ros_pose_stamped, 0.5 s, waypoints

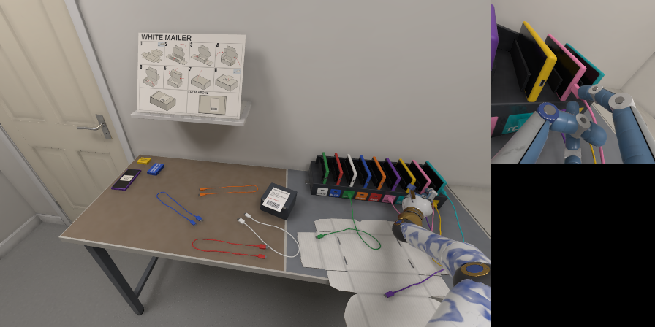R 765 -421 110, 82 -57 0, -57 -82 1, 22, tips 0 28 102, 14 8 147, -12 6 146. Base. Camera 26 166 721, 79 13 -60, 17 -99 0
pose: {position: {x: 0.7652, y: -0.4207, z: 0.1104}, orientation: {x: 0.676, y: -0.208, z: 0.674, w: 0.214}}
gripper: {position: 0.0225}
thumb: {thumb_x: 0.0000, thumb_y: 0.0280, thumb_z: 0.1019}
index: {index_x: 0.0136, index_y: 0.0079, index_z: 0.1467}
middle: {middle_x: -0.0124, middle_y: 0.0064, middle_z: 0.1462}
base: {forward: 0.0000, left: 0.0000, turn_left: 0.000}

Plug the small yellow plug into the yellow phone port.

pose: {position: {x: 0.7091, y: -0.4180, z: 0.1457}, orientation: {x: 0.673, y: -0.296, z: 0.655, w: 0.177}}
thumb: {thumb_x: 0.0000, thumb_y: 0.0279, thumb_z: 0.1018}
index: {index_x: 0.0135, index_y: 0.0077, index_z: 0.1468}
middle: {middle_x: -0.0130, middle_y: 0.0076, middle_z: 0.1466}
